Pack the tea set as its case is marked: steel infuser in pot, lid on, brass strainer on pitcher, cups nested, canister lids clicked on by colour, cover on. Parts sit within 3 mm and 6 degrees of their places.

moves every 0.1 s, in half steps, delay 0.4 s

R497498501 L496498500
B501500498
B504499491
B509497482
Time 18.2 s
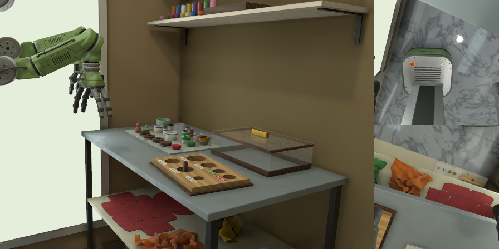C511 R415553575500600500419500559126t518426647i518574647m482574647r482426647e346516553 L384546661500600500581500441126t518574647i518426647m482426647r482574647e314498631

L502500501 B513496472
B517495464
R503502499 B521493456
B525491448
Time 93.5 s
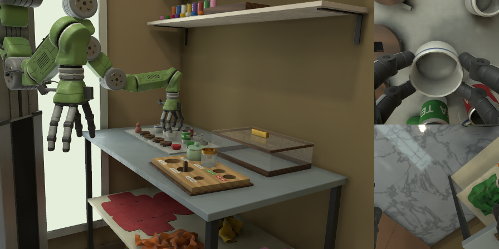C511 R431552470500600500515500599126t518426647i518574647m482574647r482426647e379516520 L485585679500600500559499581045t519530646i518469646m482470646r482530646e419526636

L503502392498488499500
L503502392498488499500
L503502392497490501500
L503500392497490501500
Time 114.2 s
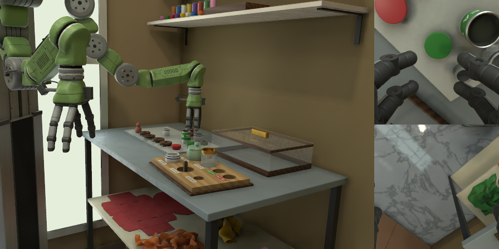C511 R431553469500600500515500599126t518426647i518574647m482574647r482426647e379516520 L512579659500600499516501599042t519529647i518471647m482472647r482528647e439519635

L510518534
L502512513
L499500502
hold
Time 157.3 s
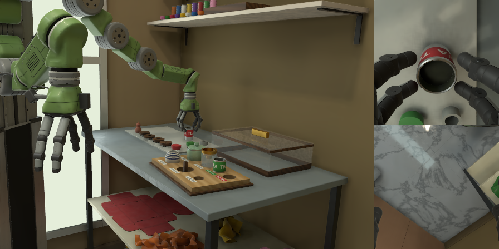C511 R439552433500600500519500598126t518426647i518574647m482574647r482426647e389516486 L506588687500600503592498539042t519529646i518471647m482471646r482529647e453504632

Lt500496500i500505500m500505500r500495500
Lt500496500i500505500m500505500r500495500
Lt500496500i500505500m500505500r500498500
Lt500499500i500503499m500503499r500496499
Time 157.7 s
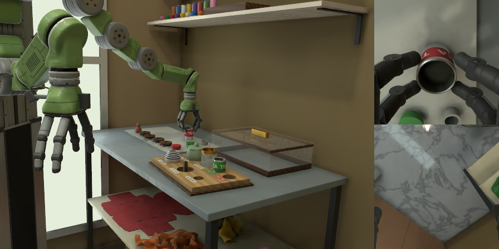C511 R439552433500600500519500598126t518426647i518574647m482574647r482426647e389516486 L506588687500600504592498539034t519525646i518476647m482475646r482525647e453504632

Lt500495498i500509497m500509497r500489496
Lt499490496i500515494m500515494r500483493
Lt499489496i500516494m500516494r500482493
Lr500483494
Lt500491497r500484495
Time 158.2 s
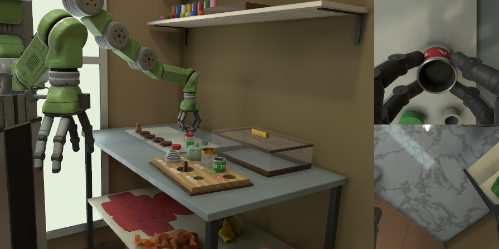C511 R439552433500600500519500598126t518426647i518574647m482574647r482426647e389516486 L506588687500600504592498539027t519522647i518479647m482478647r482522647e453504632

hold
hold
L498482496
L498464492
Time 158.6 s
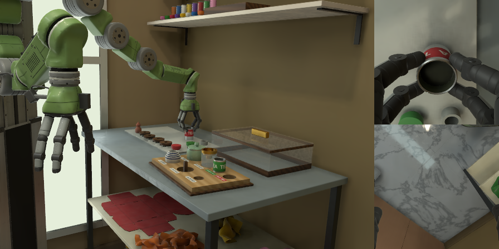C511 R439552434500600500519500598126t518426647i518574647m482574647r482426647e389516486 L506588687500600504592498539024t519520646i518481646m482480646r482520646e453504632

L505450465
L510448434
L516456409
L519468397
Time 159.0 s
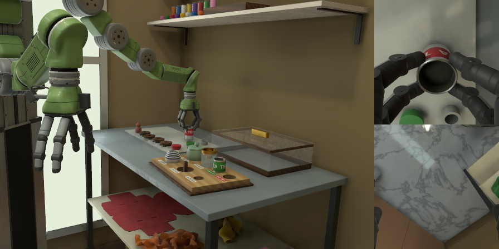C511 R439552434500600500519500598126t518426647i518574647m482574647r482426647e389516486 L506585686501600504592498539024t519520646i518481646m482480646r482520646e452506631

L520480390499500502500
L522486391
L521486393
L521484393
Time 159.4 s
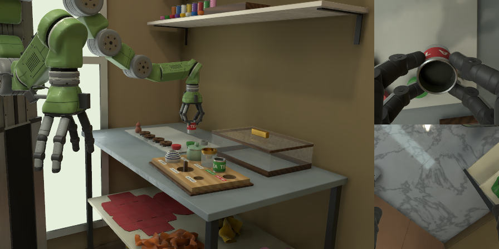C511 R439552433500600500519500598126t518426647i518574647m482574647r482426647e389516486 L509577672501600504592498539024t519520646i518481646m482480646r482520646e449512622

L519484392
L520486390
L521486393
L521484393
